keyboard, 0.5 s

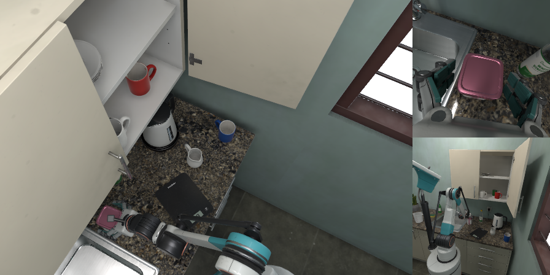R -321 1350 292, -67 70 26, 37 1 93, 105. Camera 1465, 3 90 43, 100 -4 0

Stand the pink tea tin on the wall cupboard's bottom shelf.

> d1 f2 s1 i1 j1 x28
